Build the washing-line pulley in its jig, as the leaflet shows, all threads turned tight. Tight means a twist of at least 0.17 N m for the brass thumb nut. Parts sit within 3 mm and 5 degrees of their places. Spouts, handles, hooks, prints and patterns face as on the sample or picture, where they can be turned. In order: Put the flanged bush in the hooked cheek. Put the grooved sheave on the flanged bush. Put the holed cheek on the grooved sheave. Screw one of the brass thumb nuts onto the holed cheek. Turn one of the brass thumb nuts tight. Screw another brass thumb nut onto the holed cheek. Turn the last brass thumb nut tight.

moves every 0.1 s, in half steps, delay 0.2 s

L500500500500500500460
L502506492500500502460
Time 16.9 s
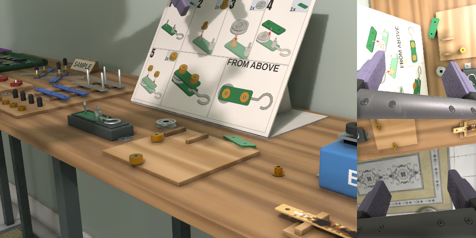C516 R480500396528592529568503427094e388472368 L515514489540583461412524460094e421489535

L507514478500500502460
L515526457500498504500
L522538439500496506460
L527546426500496508460
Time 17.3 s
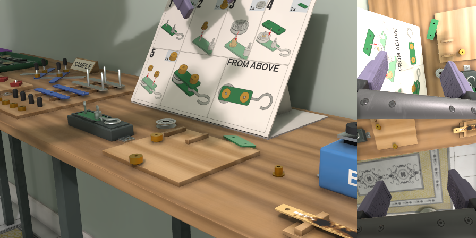C516 R480500396528592529568503427094e388472368 L517518482539583461412522459074e423491530

L529548422499496510461e542526437
L529550420499496510500e544522437
L529550420501496508500e542518435
L527550418501496508500
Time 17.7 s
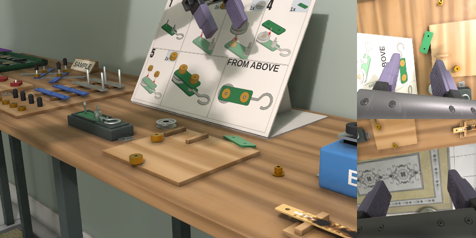C516 R480500396528592529568503427094e388472368 L523527467535586462412516456042e432496516

L527550420499496510500
L529552420499496510500
L531550420500496508500
L529550420501496508500e550498439
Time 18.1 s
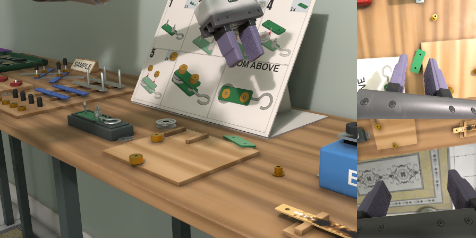C516 R480500396528592529568503427094e388472368 L530540447529588463412509453030e441499501

L527550422501496510500e554494441
L529552424500496508500e554492441
L527552426500496508500e554490441
L522550437501496508500e551488449
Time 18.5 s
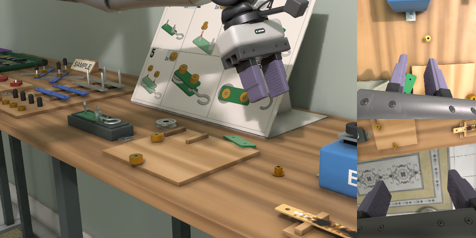C516 R480500396528592529568503427094e388472368 L536552430524590464413504451030e453498487

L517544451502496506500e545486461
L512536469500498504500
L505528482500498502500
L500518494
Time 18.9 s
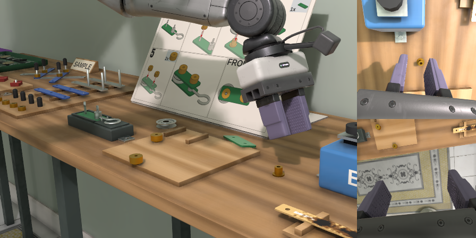C516 R480500395528592529568503427094e388472368 L540561420521591465414500449030e463495478

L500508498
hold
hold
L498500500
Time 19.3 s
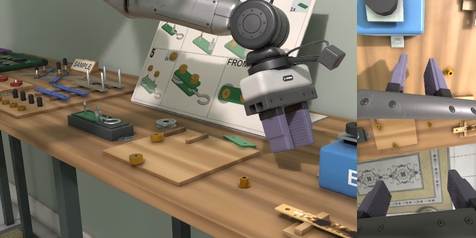C516 R480500396528592529568503427094e388472368 L540562420521591465414500448030e464495477

L486498493500504500500
L473494486500510500500
L455490477500514502500
L444490470500516502500
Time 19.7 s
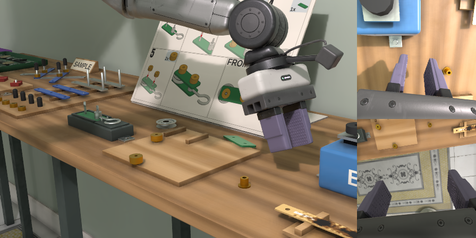C516 R480500396528592529568503427094e388472368 L536561418519591464412500453030e462495477

L446492469500516500500
L452496473500516500500
L467502484500510500500
L481504489500504500500
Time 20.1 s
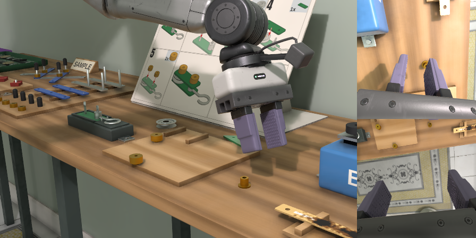C516 R480500395528592529568503427094e388472368 L526560412515591463407500462030e455495476

L490504495500502500500
hold
hold
hold
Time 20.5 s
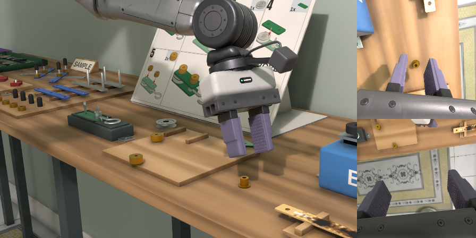C516 R480500396528592529568503427094e388472368 L523561411514591462407500464030e454495476

L498516498
L494532498
L494538498e514500503
L498534498
L500528500
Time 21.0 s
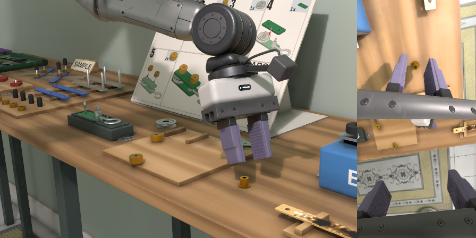C516 R480500396528592529568503427094e388472368 L522565411514591462407500464030e456495476

L498520500
L498512500
hold
L502500500
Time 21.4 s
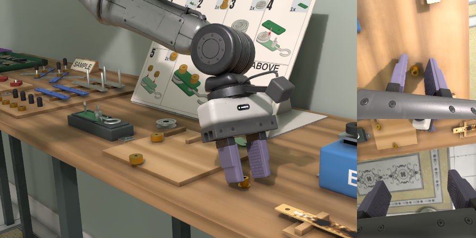C516 R480500396528592529568503427094e388472368 L522571410514591462407500464030e458495475

hold
L500500500500500500470
hold
hold
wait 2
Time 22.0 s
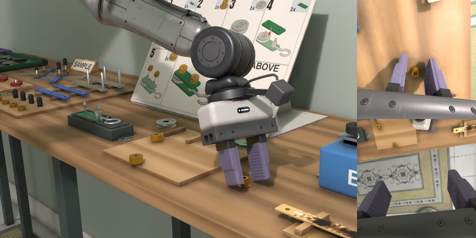C516 R480500396528592529568503427094e388472368 L522571410514591462407500464027e458495475

hold
hold
hold
hold
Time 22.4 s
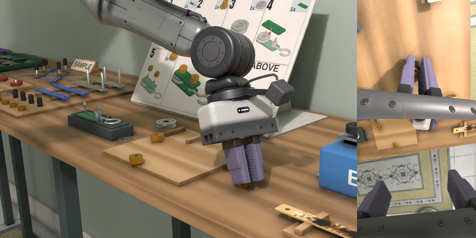C516 R480500396528592529568503427094e388472368 L522571410514591462407500464010e458495475

hold
L500480502
L496460506500502500500
L481446521500504500500
L465442542500506500500e450514557
L448454563500508500500e449518585
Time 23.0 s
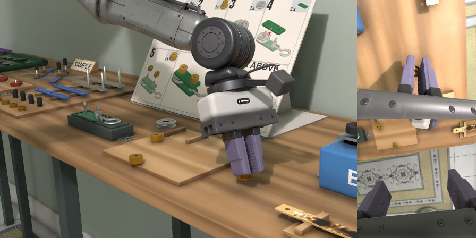C516 R480500395528592529568503427094e388472368 L520563412514591462406500466010e453496478

L437472576500510500500e440512588
L429486580500510500500e433504582
L427492580500510500500e431498578
L429494582500510502500e433492578
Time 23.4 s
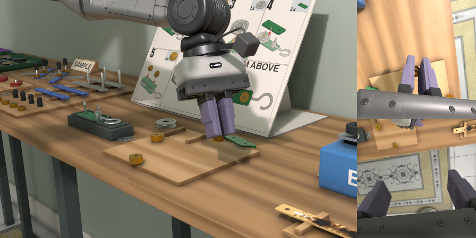C516 R480500396528591529568503427094e388472368 L510556425512591461404500471010e440498496

L429496584500510502500e437486578
L429496584500510500500e439480580
L431496582500510500500e441474578
L431496582500510500500e443468579
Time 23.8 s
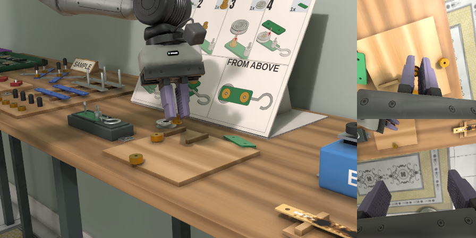C516 R480500396528591529568503427094e388472368 L494555443509591460402500478010e425495513

L431496582500510500500e447464579
L431496582500510500500e449458579
L431496582500510500500e451452577
L431496580500510500500e455446575
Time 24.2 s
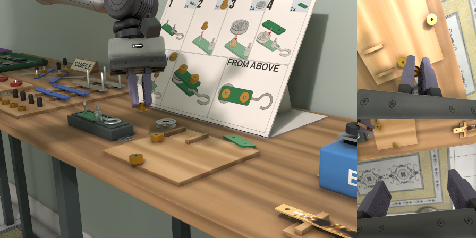C516 R480500396528592529568503427094e388472368 L479554461506591460401500485010e413487530

L431496580500510500500e459442574
L433498580500508502500e465440572
L435500578500508502500e472438568
L442502566500508500500
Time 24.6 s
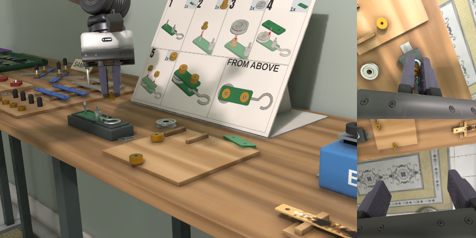C516 R480500396528592529568503427094e388472368 L462553481503591460400500493010e404475546

L453506553500506500500e478458533
L470514536500504500500e485476515
L483516523
L491510509
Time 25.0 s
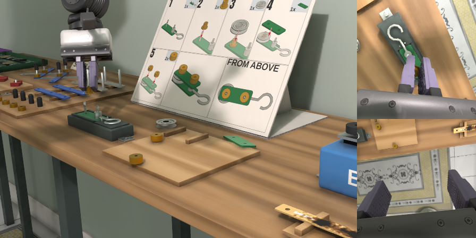C516 R480500396528592529568503427094e388472368 L452554492501591460400500497010e399465554

hold
hold
hold
hold
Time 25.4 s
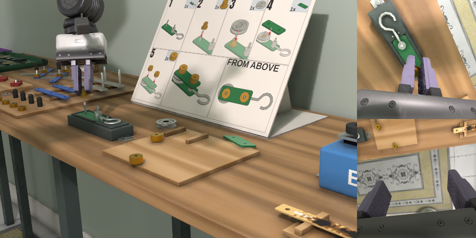C516 R480500396528592529568503427094e388472368 L451555494501591460400500498010e399465555

L500504500
L498508502
L498510502
L500510500
L502510498
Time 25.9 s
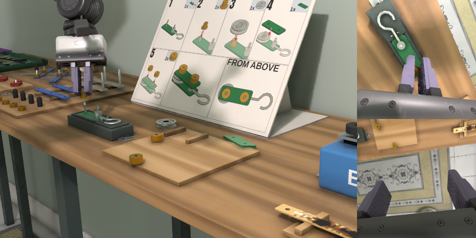C516 R480500396528592529568503427094e388472368 L450557494501591460400500498010e400465554

L500510500
L500508500
L500508500
L500510500
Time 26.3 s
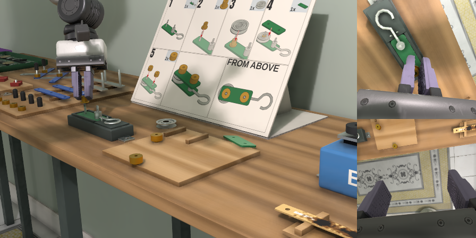C516 R480500396528592529568503427094e388472368 L451559494501591460400500498010e400466554

L500510500
L500510500
L500510500
L500510500
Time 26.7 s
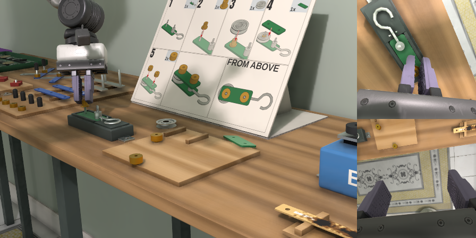C516 R480500396528592529568503427094e388472368 L451561494501591460400500498010e401467553

L500510500
L500508500
L500508500
L500510500
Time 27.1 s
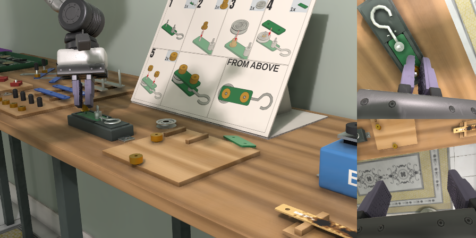C516 R480500396528592529568503427094e388472368 L451563494501591459400500498010e402468553

L500510500
hold
hold
L500502500500500500510
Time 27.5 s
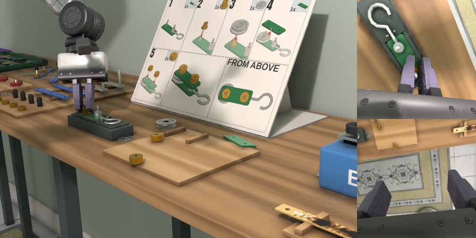C516 R480500396528592529568503427094e388472368 L451565494501591459400500498010e403469553

hold
L500500500
hold
hold
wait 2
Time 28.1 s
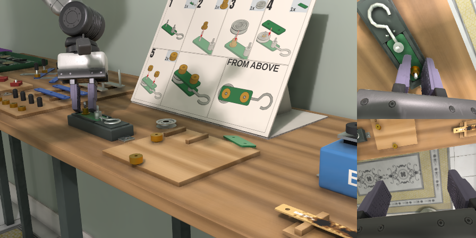C516 R480500396528592529568503427094e388472368 L451565494501591460400500498020e403469553

hold
L500484500
L502464500500500500534
L516444499502492500500
L536436494502480502500
L565454488504474502500
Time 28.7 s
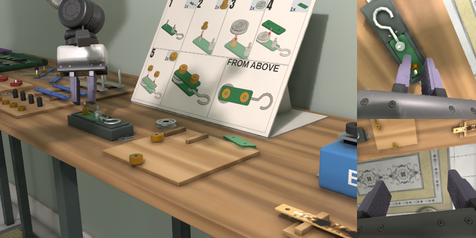C516 R480500396528592529568503427094e388472368 L452558494502592460400500496020e400466553

L589478486504470500500e516542463
L603500482504468500500
L603512484504468500500
L597520484502470500500
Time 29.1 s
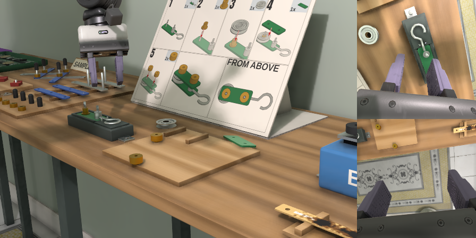C516 R480500396528592529568503427094e388472368 L469552491509593464403499474048e401474545

L589524486502472500500
L575526489502476500500
L559526492502480498500
L538524494500486498500e527518480
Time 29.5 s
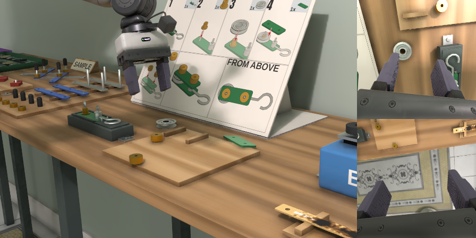C516 R480500396528592529568503427094e388472368 L489557488516593468411499455054e411485534

L518522497500492500500
L506514500
hold
hold
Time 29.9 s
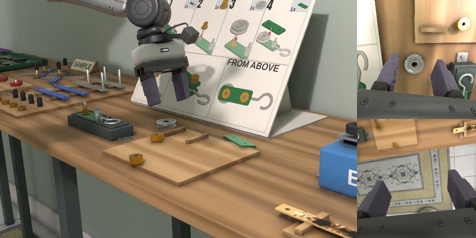C516 R480500396528592529568503427094e388472368 L494561487518593469414499449054e415488531

hold
L500516502
L498532500
L498540500
L498538500
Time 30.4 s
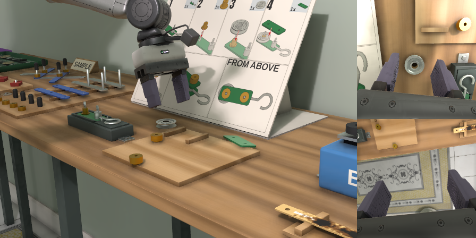C516 R480500396528592529568503427094e388472368 L494564487518593469414500449054e416488530

L500530500
L500520500
L500510500
hold
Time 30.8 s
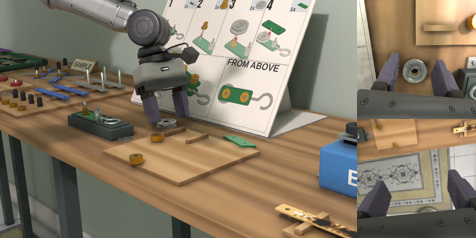C516 R480500396528592529568503427094e388472368 L494571487518593469414500449054e418490529

hold
L500500500500500500460
L500500500500500500460
L500500500500500500460
hold
L500500500500500500460
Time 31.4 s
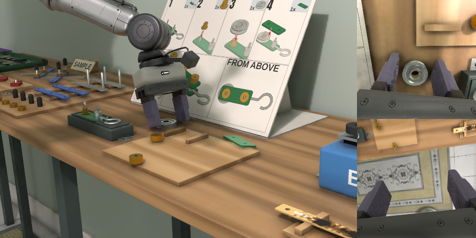C516 R480500396528592529568503427094e388472368 L494572487518593469414500449052e418490529

L500500500500500500460
hold
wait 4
L500484500500502500500
L496466502502508500500
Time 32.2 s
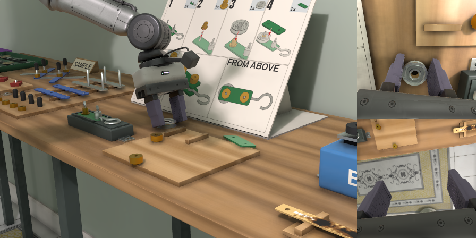C516 R480500396528592529568503427094e388472368 L494572487518593469414500449040e418490528

L478450505504524500500e489482541
L455444507506542500500
L431450512504556502500
L411464510502560502500
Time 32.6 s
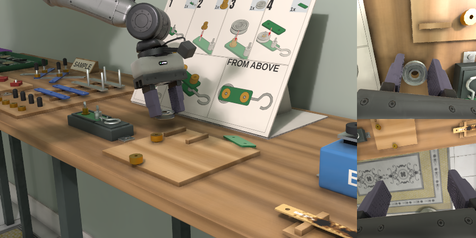C516 R480500395528592529568503427094e388472368 L491563488514594469408501460040e416486536

L403476514502562502500
L399486514500560502500e499454574
L405492516498558502500
L411494514496556504500
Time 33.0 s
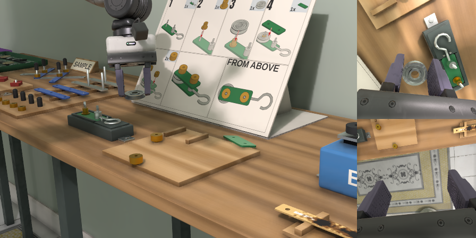C516 R480500396528592529568503427094e388472368 L472556490499595468400501504040e413476552

L423500511494548504500
L439504510494536502500
L459510507496524500500
L476512502498512500500
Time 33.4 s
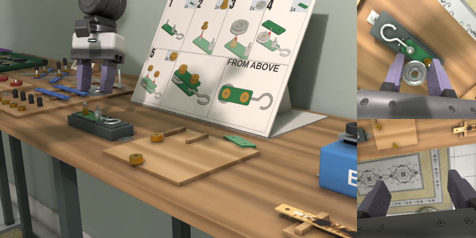C516 R480500396528592529568503427094e388472368 L453555493486594468409500541040e416469563

L490508499500504502500
hold
hold
L500500502
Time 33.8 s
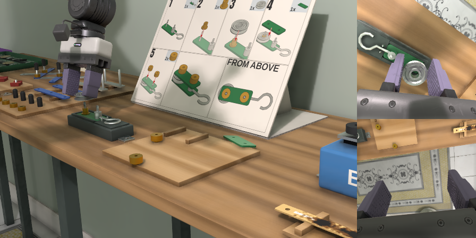C516 R480500396528592529568503427094e388472368 L449557494482593468412500548040e416469563

L500502500
L500504500500500498500
L502508500
L500510500
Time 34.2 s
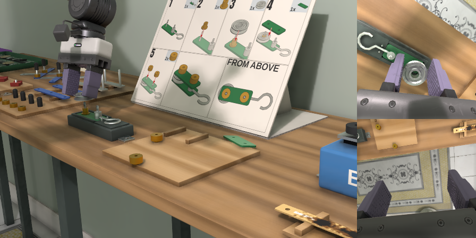C516 R480500396528592529568503427094e388472368 L449558494483593468412500548040e416469563

L500510500
L500510500
L500510500
L500510500
